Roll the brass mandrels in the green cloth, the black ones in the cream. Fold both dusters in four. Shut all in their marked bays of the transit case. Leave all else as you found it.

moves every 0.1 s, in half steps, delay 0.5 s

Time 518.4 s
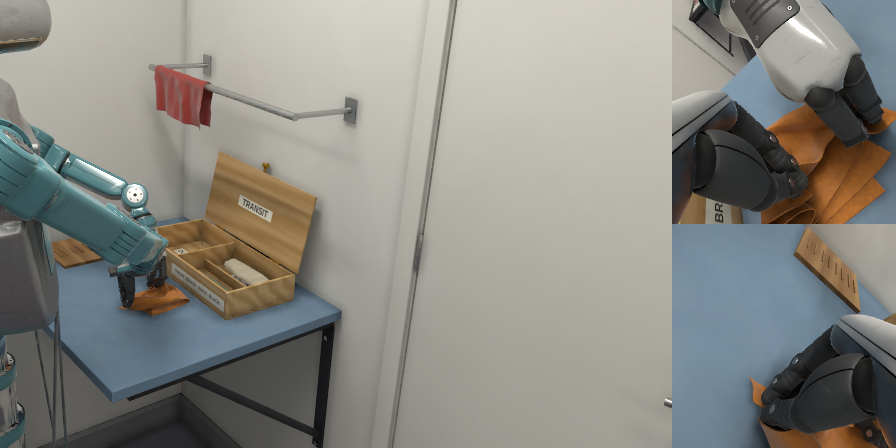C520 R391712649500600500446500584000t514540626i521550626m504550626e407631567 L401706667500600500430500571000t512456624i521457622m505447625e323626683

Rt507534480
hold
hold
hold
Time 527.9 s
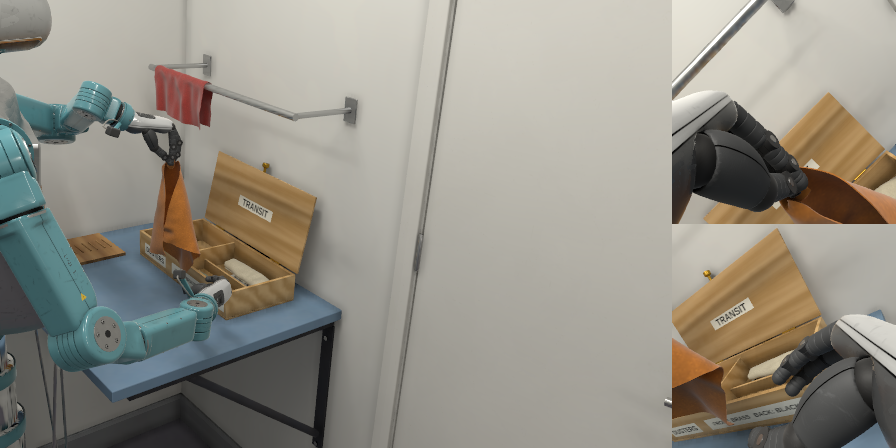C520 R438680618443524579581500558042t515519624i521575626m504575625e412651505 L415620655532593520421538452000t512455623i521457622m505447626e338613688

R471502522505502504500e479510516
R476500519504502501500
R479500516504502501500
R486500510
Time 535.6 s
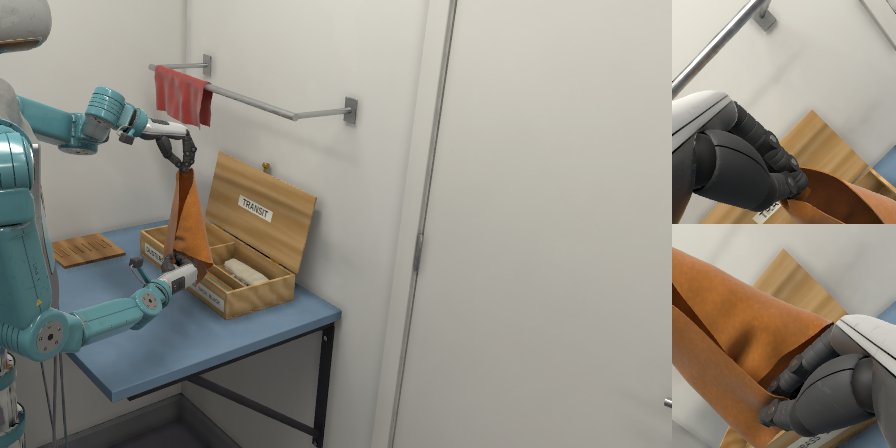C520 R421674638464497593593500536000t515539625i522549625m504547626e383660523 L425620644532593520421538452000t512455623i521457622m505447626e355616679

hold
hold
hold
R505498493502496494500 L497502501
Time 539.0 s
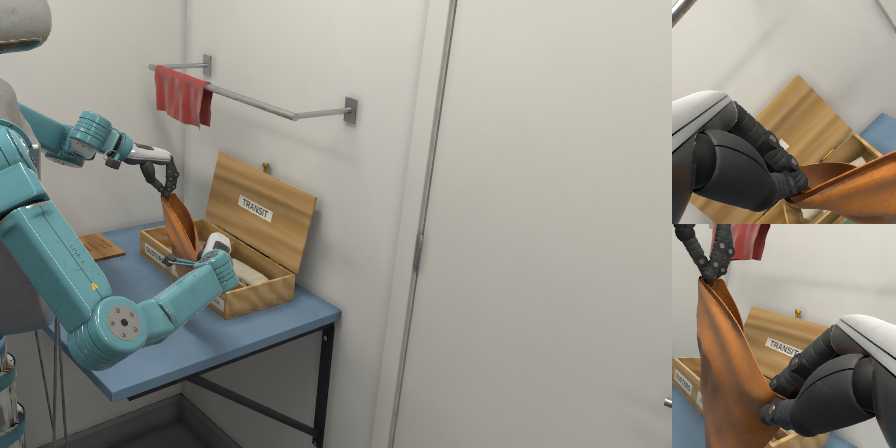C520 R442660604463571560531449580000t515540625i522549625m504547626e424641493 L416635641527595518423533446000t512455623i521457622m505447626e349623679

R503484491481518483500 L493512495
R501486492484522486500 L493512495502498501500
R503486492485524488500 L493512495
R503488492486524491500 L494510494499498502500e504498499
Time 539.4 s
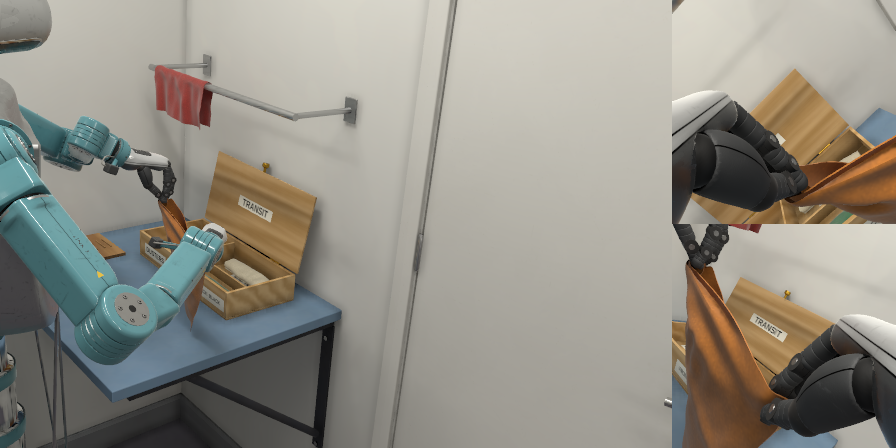C520 R443656601480583552534456583000t515540625i522550625m504547626e429633486 L414638640526595518423532445000t512455623i521457622m505447626e348625677

R501488492490524492500 L494510494499498502500e507488505
R500488494490524492500 L496510494500498500500e516466514
R499488496489522494500 L495510496500498500500e524446523
R499490496489522494500 L494510498e524446521
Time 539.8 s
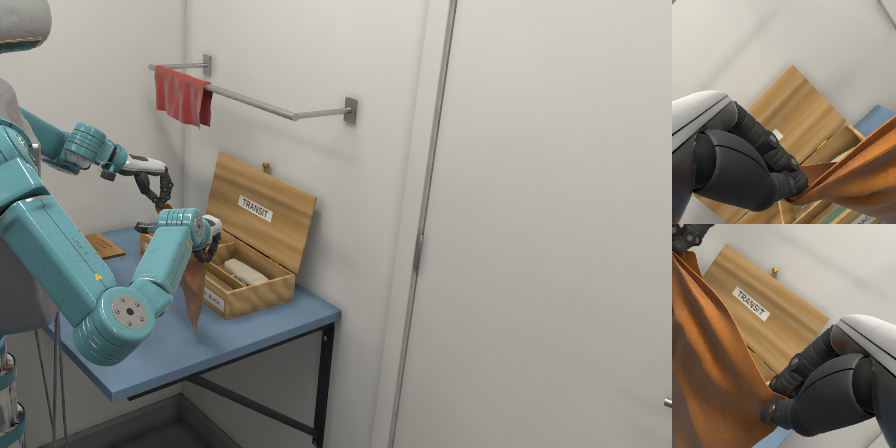C520 R444653599497591542541463583000t515540625i522550625m504547626e428634487 L413641638526595519424532444000t512455623i521457622m505447626e348627676

R499490496492520493500 L495510496499498502500e521456514
R499490497492518493500 L495508496e519464507
R499492497491518495500 L495508496e516470503
R500494500491516495500 L495508496499498502500e516474503
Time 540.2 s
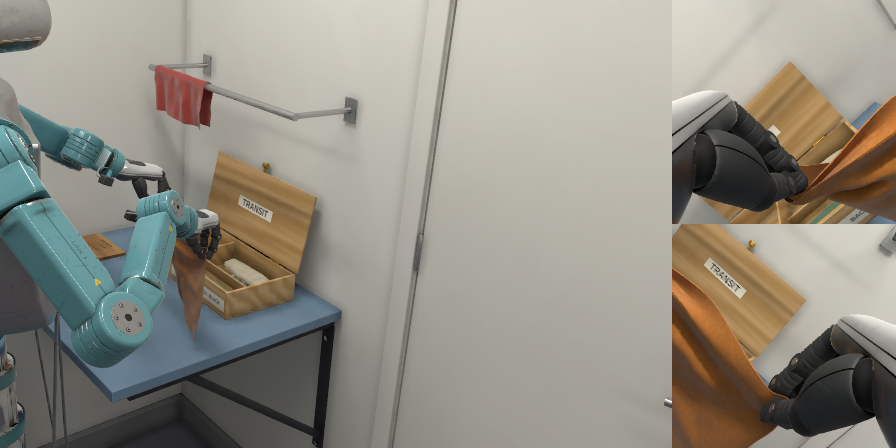C520 R444650597509593535553466578000t515540625i522550625m504547626e426638492 L412643636526595519425532443000t512455623i521457622m505447626e350624677

R500494500493514495500 L494506498e515478501
R500496500495508496500 Le508486501
L497502501
hold
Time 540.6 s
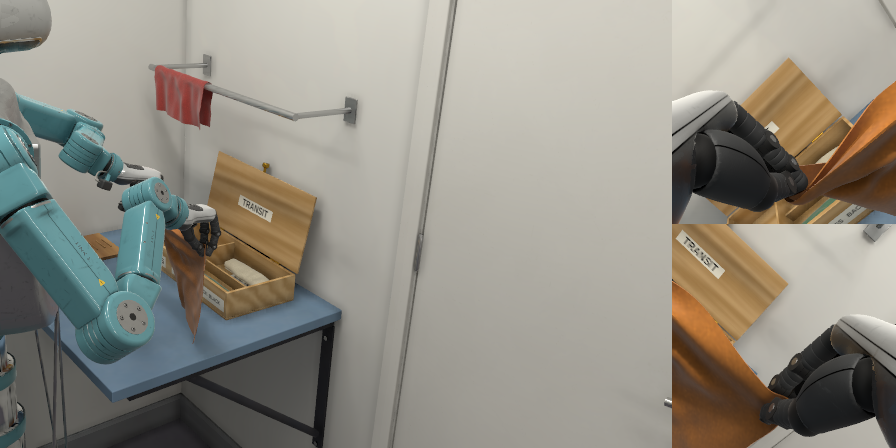C520 R444648596517595527563468571000t516540625i522550625m504547626e425641498 L411645635525595519425532442000t512455623i521457622m505447626e355615680

R501502498500500500500
hold
hold
hold
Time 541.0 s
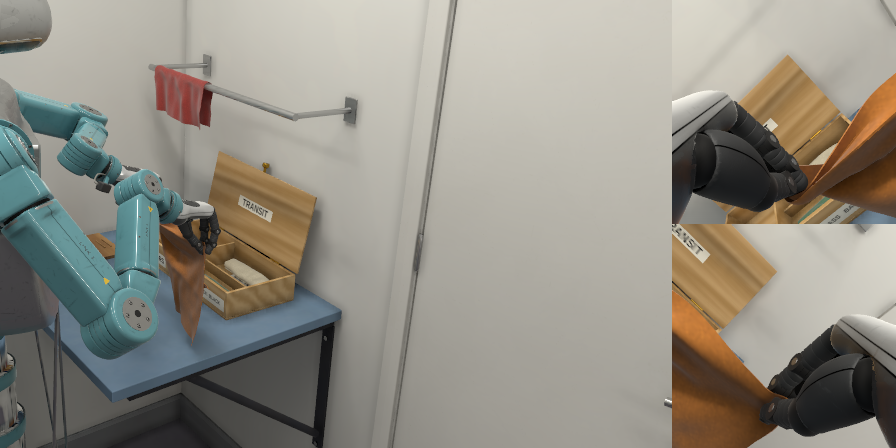C520 R444647596522595522568469566000t516540625i522550625m504547626e425643504 L410646635525595519426531441000t512455623i521457622m505447626e358610680

hold
hold
hold
hold
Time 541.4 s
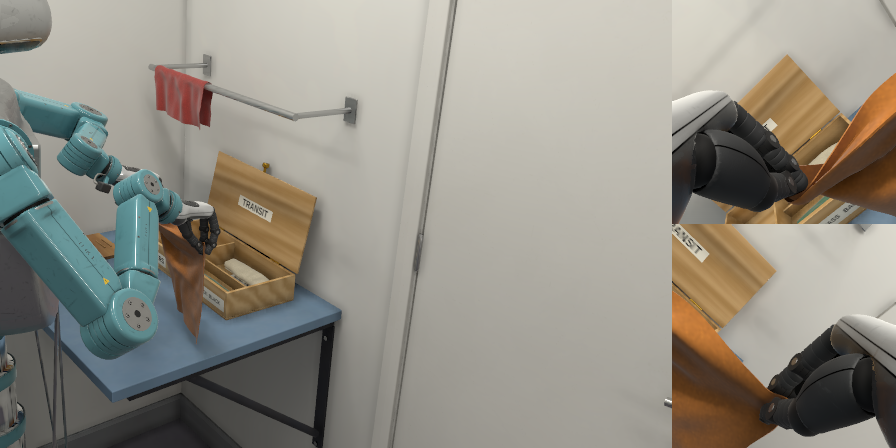C520 R444647596522595522568469566000t516540625i522550625m504547626e425643505 L410646635525595519426531441000t512455623i521457622m505447626e358610681

hold
hold
hold
hold
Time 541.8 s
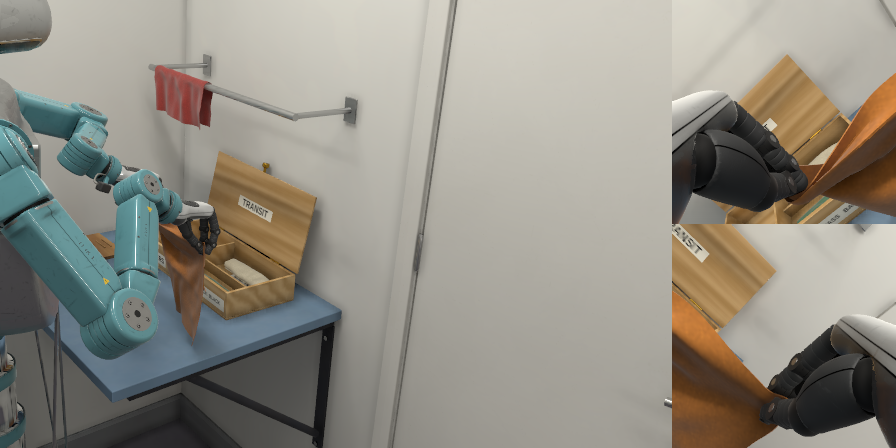C520 R444647596522595522568469566000t516540625i522550625m504547626e425643505 L410646635525595519426531441000t512455623i521457622m505447626e358610681

hold
hold
hold
hold
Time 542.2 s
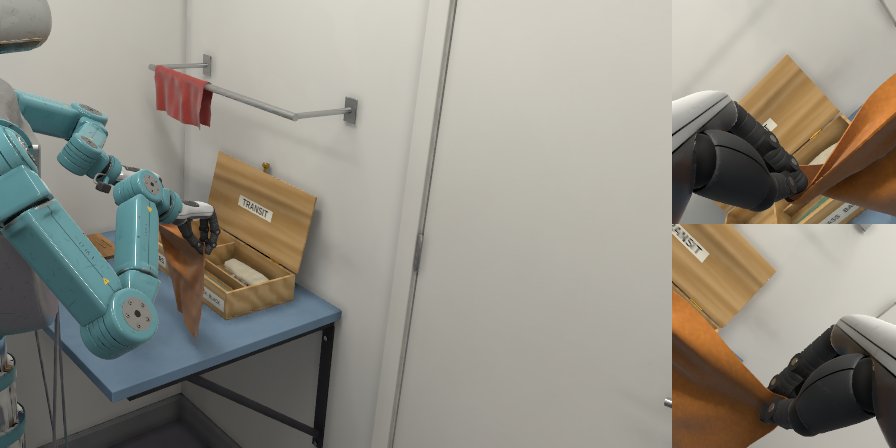C520 R444647596522595522568469566000t516540625i522550625m504547626e425643505 L410646635525595519426531441000t512455623i521457622m505447626e358610681

hold
R499494508 L500504506498500499500
R498488516 L501508509493502495500
R496484522501498498500 L500512511490502492500
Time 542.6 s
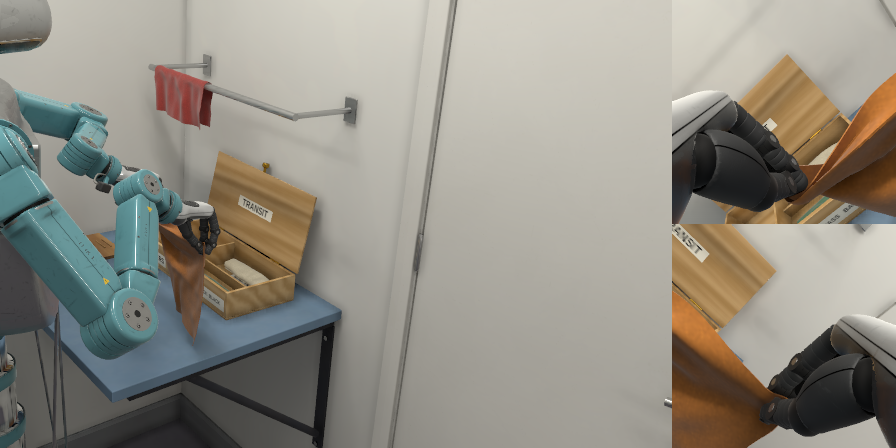C520 R444647596522595522568469566000t516540625i522550625m504547626e425643505 L410646635525595519426531441000t512455623i521457622m505447626e358610681

R493484525 L500514511488504492500
R493480525 L502514511486504491500
R494478528503498499500 L502514513484504490500
R493478532 L502514513483504488500
R493478532501498498500 L502514513483504488500
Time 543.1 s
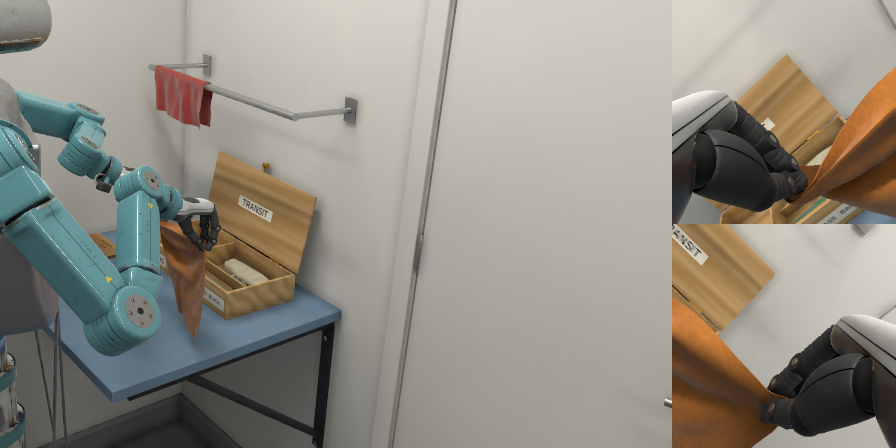C520 R444645598522595522568469566000t516540625i522550625m504547626e426643507 L411647636527595515426531440000t512455623i521457622m505447626e355610682

R492476533501498498500 L504518514483504488500
R492474533 L504518514483504488500
R493474532503500499500 L504518514483504488500e452490515
R493474532503498497500 L504518514483504488500
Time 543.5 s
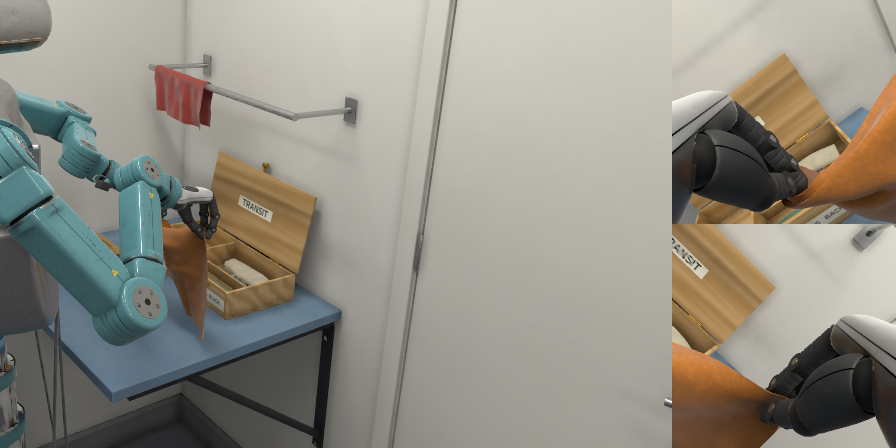C520 R443641604523594523567467566000t516540625i522550625m504547626e427643514 L411650638534594505426530439000t512455623i521457622m505447626e346611686

R493476532 L504518514483504488500
R493478532 L502518513482504490500
R493478532503500499500 L504516514484504490500
R494478530 L504514514485504488500
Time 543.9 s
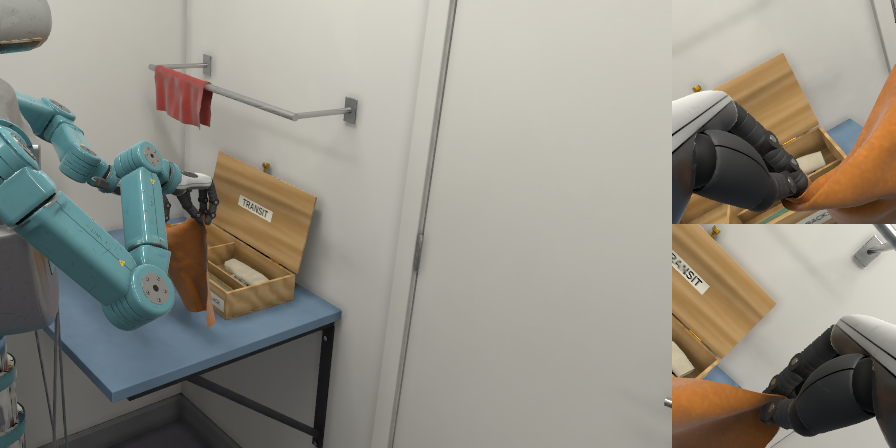C520 R441635611524594524566466567000t516540625i522550625m504547626e428641523 L412654640543590492427529438000t512454623i521457622m505446626e335611689

R495478526503498499500 L505512510485504488500
R496480524 L502514511488502492500
R495484521 L503512510490502492500
R496486518501500498500e504486518 L502510507490502492500
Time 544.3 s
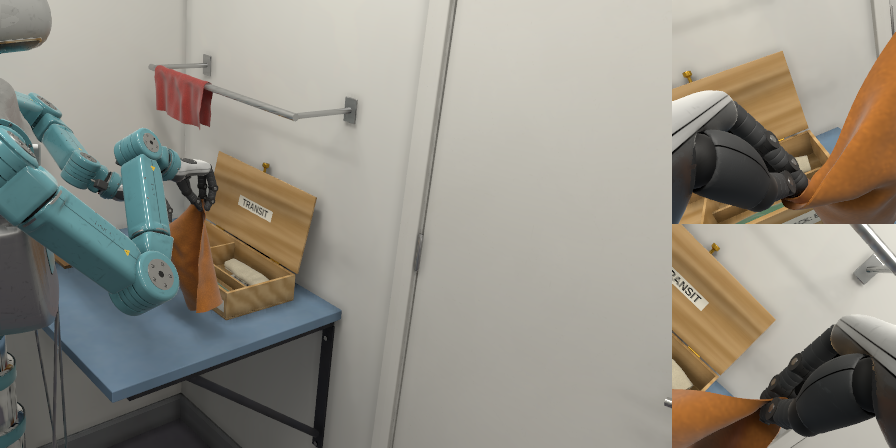C520 R440630618525593525565464567000t516540625i522550625m504547626e428638532 L413658643549584479428527436000t512454623i521457622m505446627e326610691

R499490510 L501506504
L499502502
hold
hold
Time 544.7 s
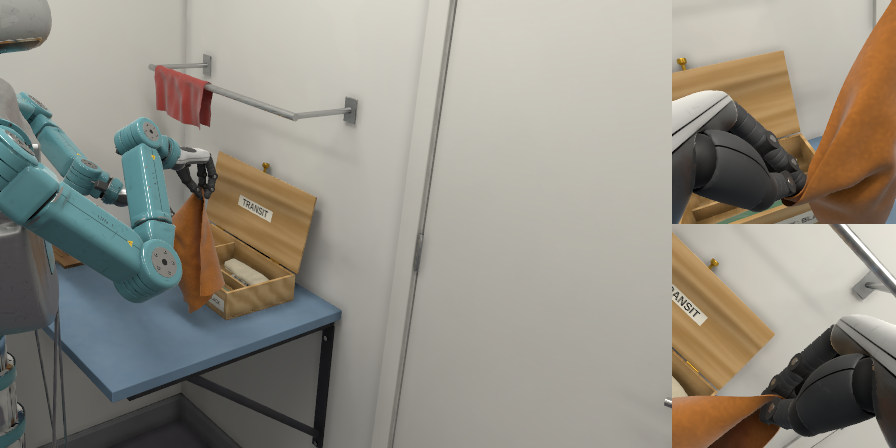C520 R439626623525593527564463567000t516540625i522550625m504547626e428636538 L414660645555578470428526436000t512454623i520457622m505446627e320610691

Lt508467481
Lt507478488i499507495m500510493
Lt504503499i501486503m499495498
Lt504522502i502476503m500484499
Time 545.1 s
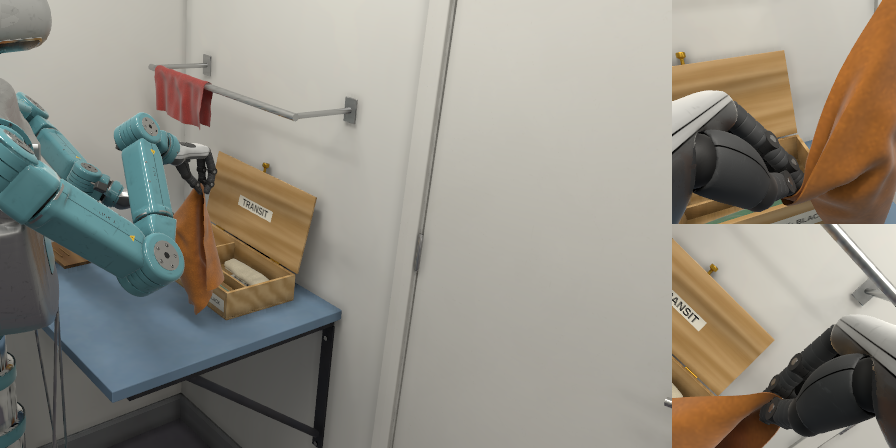C520 R438624625526593527564462567000t516540625i522550625m504547626e429634541 L415661645557575467428526435000t511454623i520457622m505446627e318610691

Lt504527502i502475503m500483499
Lt504529503i501480502m501485500
Lt501512500i499490500m500494499
Lt500503500m500499500
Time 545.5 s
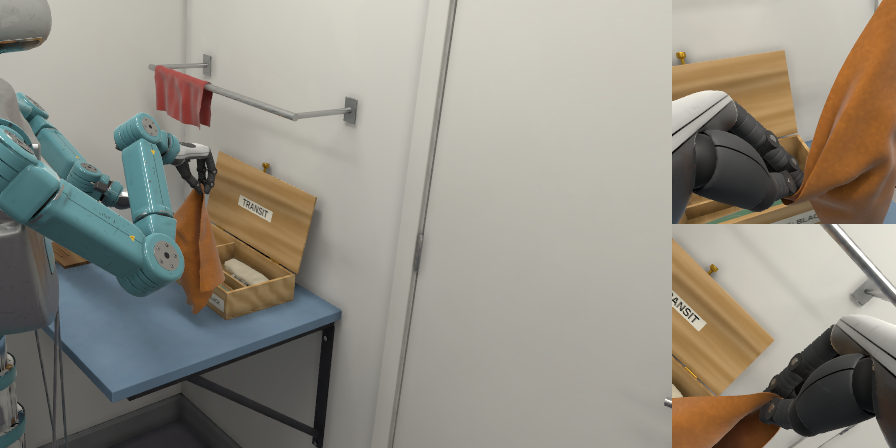C520 R438624625526593527564462567000t516540625i522550625m504547626e429634541 L415661645557575467428526435000t511453622i521456622m504445626e317610691

Li499498500
hold
Lt500499500
hold
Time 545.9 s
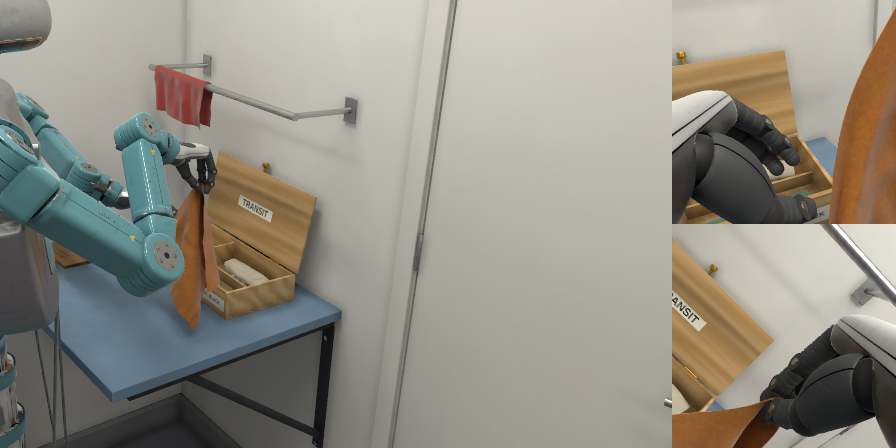C520 R438624625526593527564462567000t516540625i522550625m504547626e429634541 L415661645557575467428526435035t515479624i522431625m504427625e318610691

hold
hold
hold
L497504501496500499500
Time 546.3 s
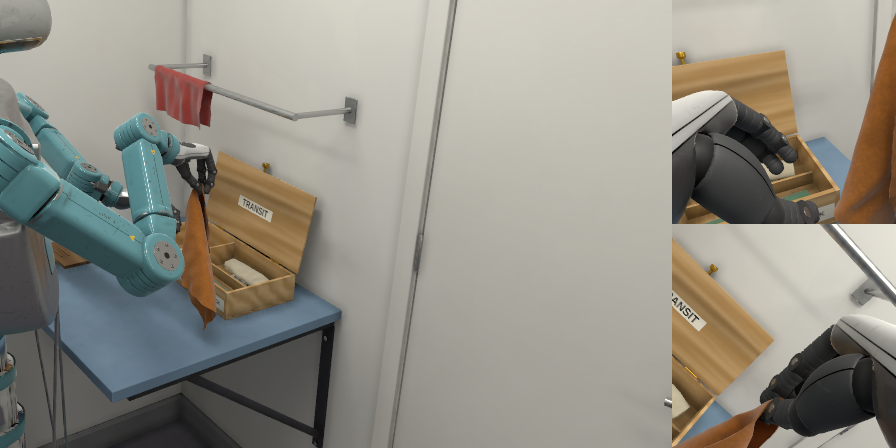C520 R438624625526593527564462567000t516540625i522550625m504547626e429634541 L415661645557575467428526435037t515480624i521428625m504427625e318610691

R499498502 L494508504495500496500
R499496502 L493512508493500495500
R499496502 L493514508493500495500
R499496502e506492502 L493514508493498495500
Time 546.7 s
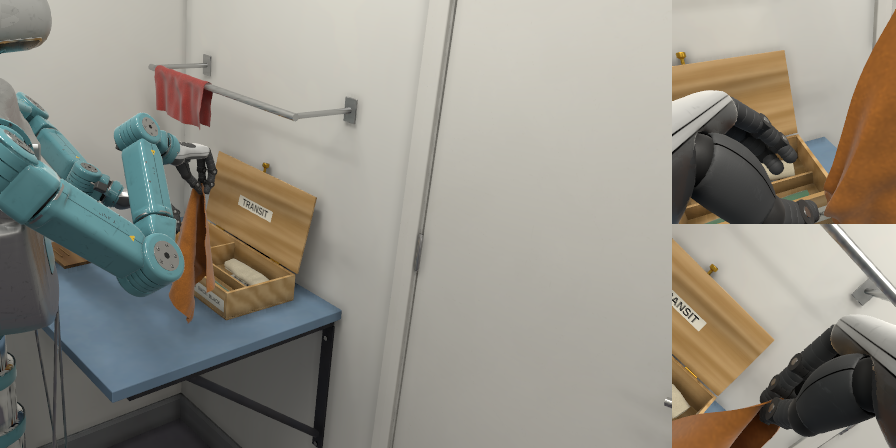C520 R439624625526593527564462567000t516540625i522550625m504547626e429634541 L415661645557575467428526435037t515479624i521428625m504428625e318610691

R499494502e513486500 L490514509492498493500
R499494502e515484499 L488516509490500492500
R499496504e513486500 L488518509489500494500
R499496504 L490518509491498495500
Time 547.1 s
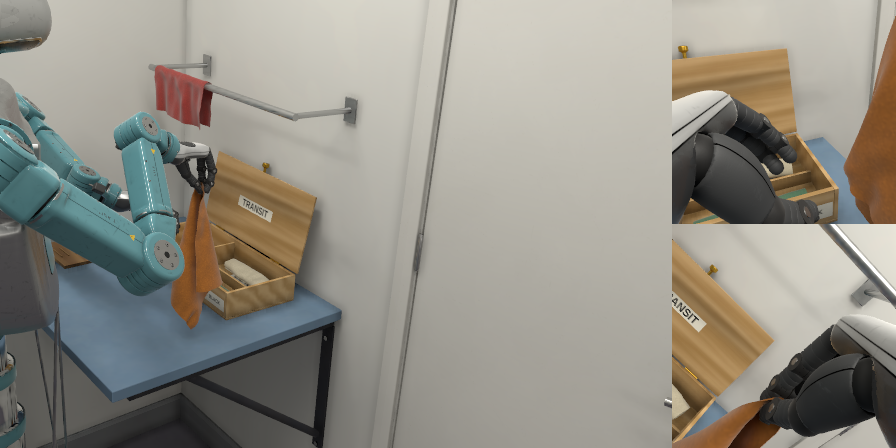C520 R438624625526593527564462567000t516540625i522550625m504547626e429633541 L414663646559573464429525434037t515479624i521428625m504428625e315611691

R499496502 L490516509492498493500
R499494502 L490516511490498492500
R499494502 L490516509489498494500
R499494502 L491516507491498495500
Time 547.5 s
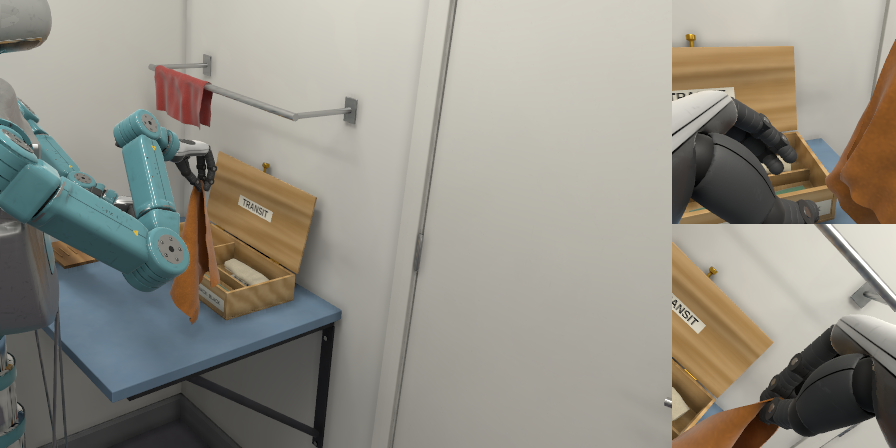C520 R438623626526593527564462567000t516540625i522550625m504547626e431631541 L412666648562567460430524432037t515479624i521428625m504428625e312612690

R499494502 L491514507493500495500
R499496502e506492502 L492512506493500495500
R499498502e511488498 L494510506495500496500
L497506503497500497500
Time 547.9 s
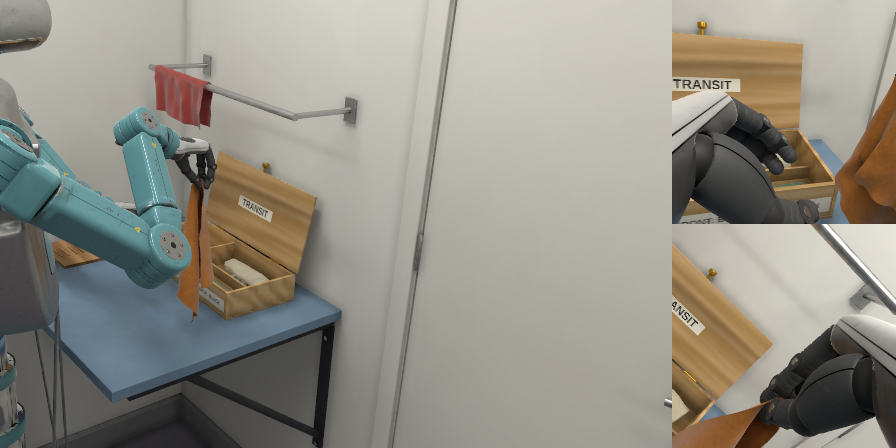C520 R438622627526593527564462567000t516540625i522550625m504547626e432630542 L410669650566561456433522430037t515479624i521428625m504428625e309613689

hold
hold
R500498500
hold
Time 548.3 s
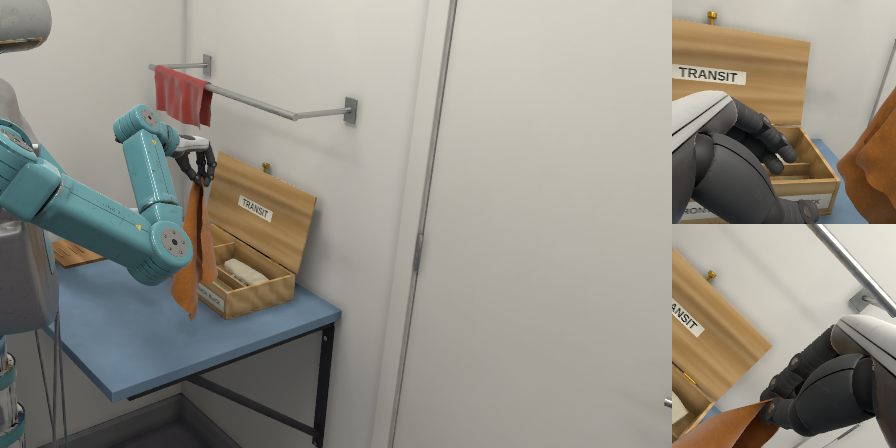C520 R438621627526593527564462567000t516540625i522550625m504547626e432629543 L408672651568556453434521428037t515479624i521428625m504428625e306615688

hold
hold
hold
hold
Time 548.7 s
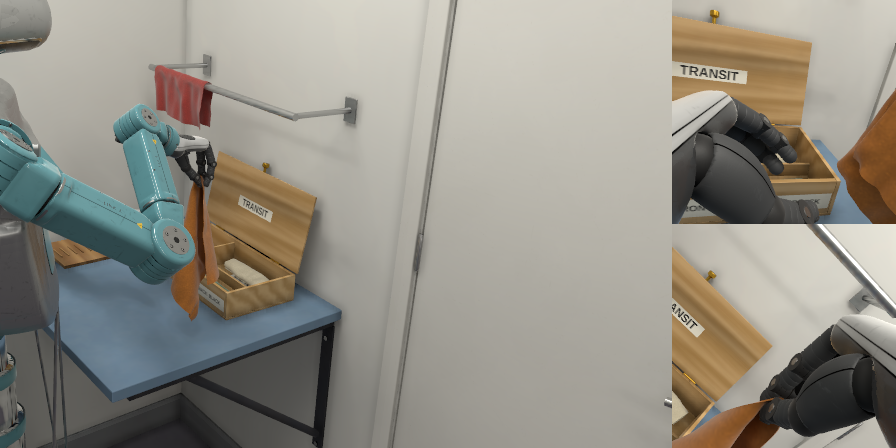C520 R438621627526593527564462567000t516540625i522550625m504547626e433628543 L408673652569555453434521428037t515479624i521428625m504428625e306615688

hold
hold
hold
hold
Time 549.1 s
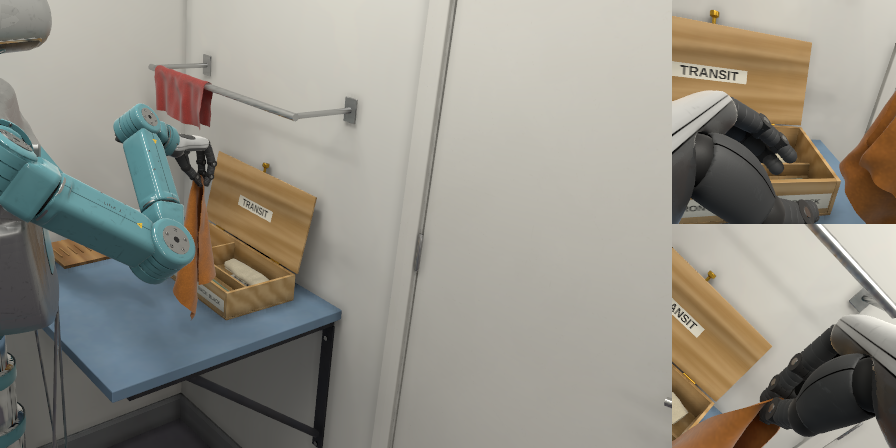C520 R438620627526593527564462567000t516540625i522550625m504547626e433628543 L408673651569555453434521428037t515479624i521428625m504428625e306615688

hold
hold
hold
hold
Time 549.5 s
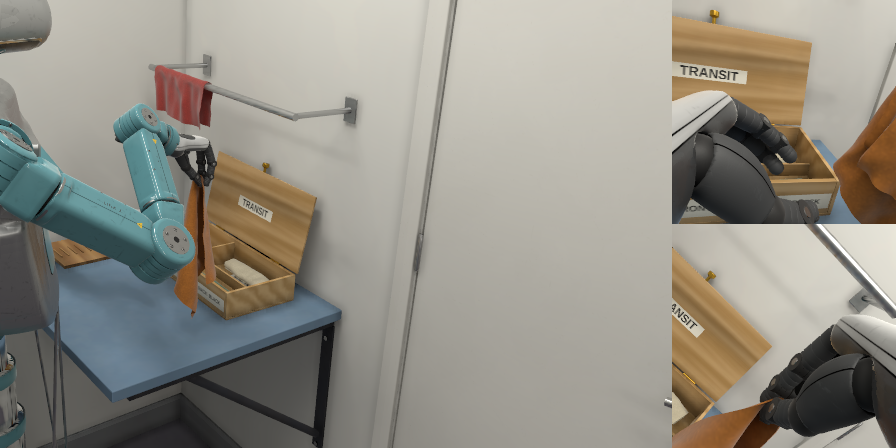C520 R438620627526593527564462567000t516540625i522550625m504547626e433628543 L408673651569555453434521428037t515479624i521428625m504428625e306615688

hold
hold
hold
hold
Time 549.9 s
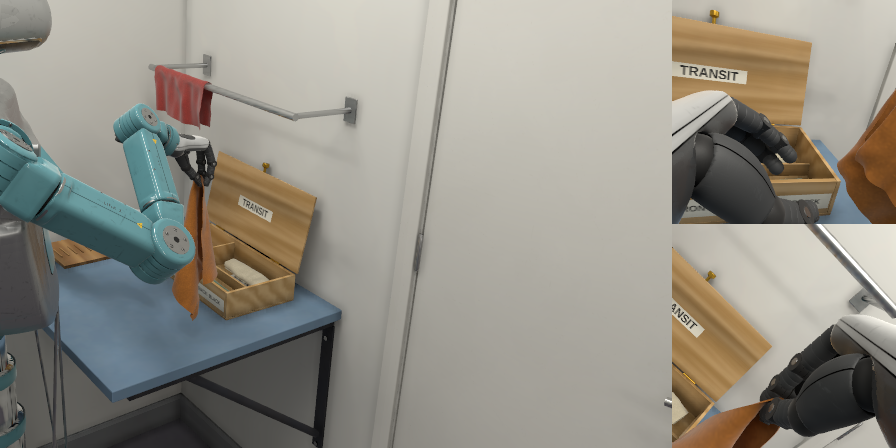C520 R438620627526593527564462567000t516540625i522550625m504547626e433628543 L408673651569555453434521428037t515479624i521428625m504428625e306615688

hold
hold
hold
hold
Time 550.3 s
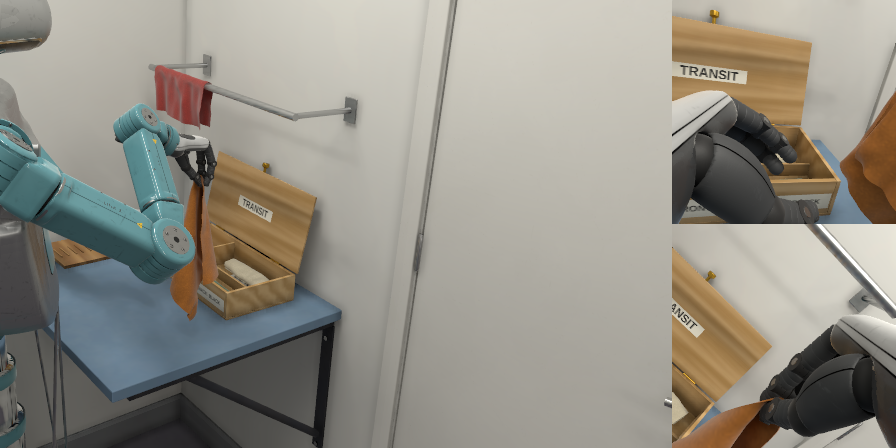C520 R438620627526593527564462567000t516540625i522550625m504547626e433628543 L408673651569555453434521428037t515479624i521428625m504428625e306615688

hold
hold
hold
hold
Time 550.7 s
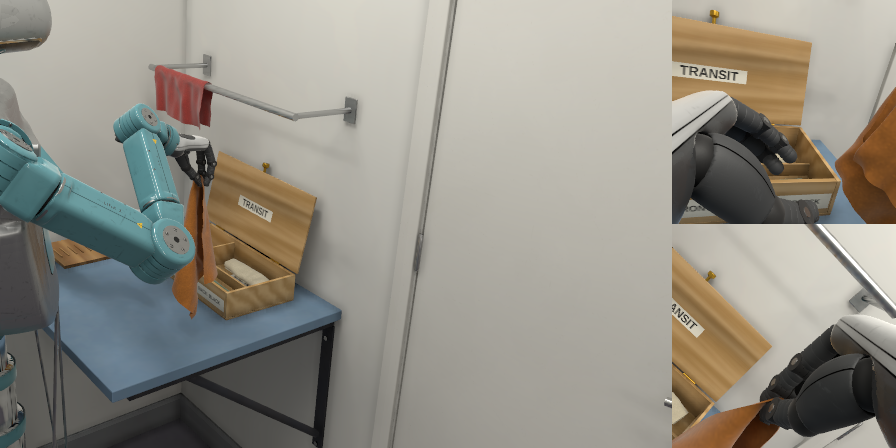C520 R438620627526593527564462567000t516540625i522550625m504547626e433628543 L408673651569555453434521428037t515479624i521428625m504428625e306615688

hold
hold
hold
hold
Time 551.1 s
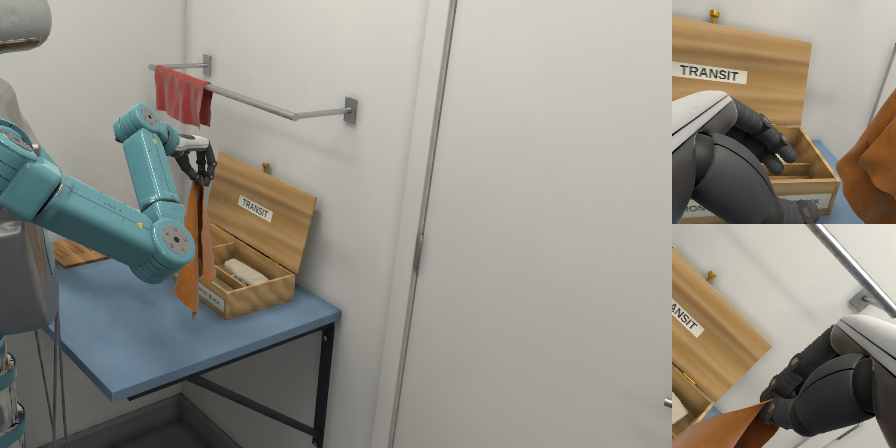C520 R438620627526593527564462567000t516540625i522550625m504547626e433628543 L408673651569555453434521428037t515479624i521428625m504428625e306615688

hold
hold
hold
hold
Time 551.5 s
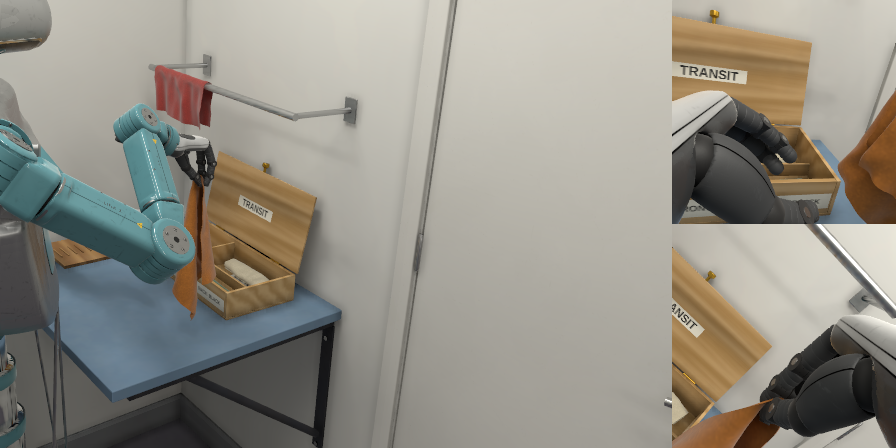C520 R438620627526593527564462567000t516540625i522550625m504547626e433628543 L408673651569555453434521428037t515479624i521428625m504428625e306615688

hold
hold
R500500500500494500500 L499500497498498499500
R500500500500490500500 L497500497497496501500
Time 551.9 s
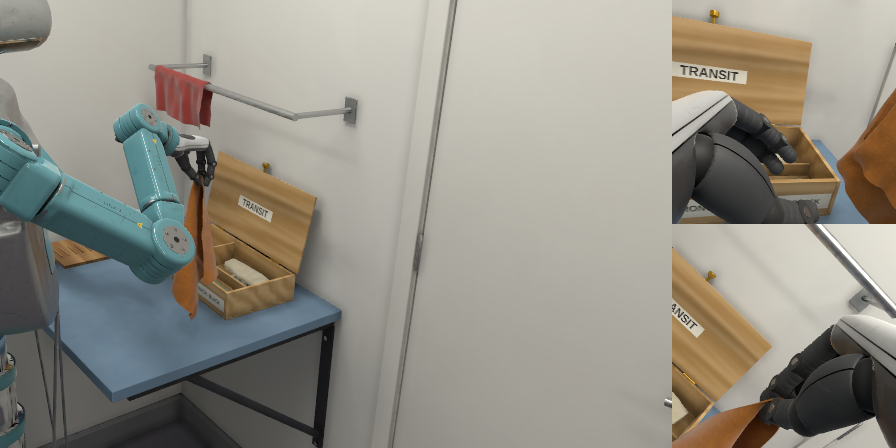C520 R438620627526593527564462567000t516540625i522550625m504547626e433628543 L408673651569555453434521428037t515479624i521428625m504428625e306615688

R500500500500488500500 L498500495497494501500
R499500502500486500500 L498500495496494499500
R499500502500484500500 L498500493496494499500
R499500502500482500500 L498500495496492501500
R499500502500482500500 L496500492496492501500
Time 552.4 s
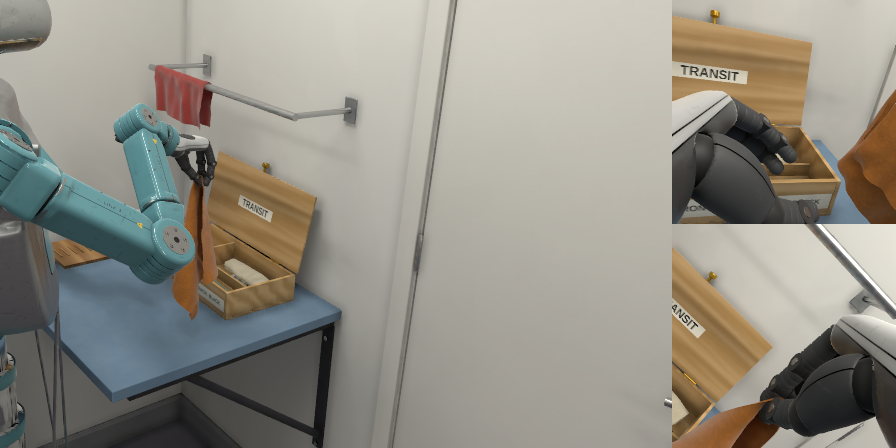C520 R438621627526593527563462568000t516540625i522550625m504547626e434628542 L407673651569555453434520427037t515479624i521428625m504428625e306615688

R499500502500482500500 L496500492496492501500
R499500502500480500500 L496500492494492500500
R499500502501480503500 L496500492494492500500
R499500502501480503500 L496498492496492499500
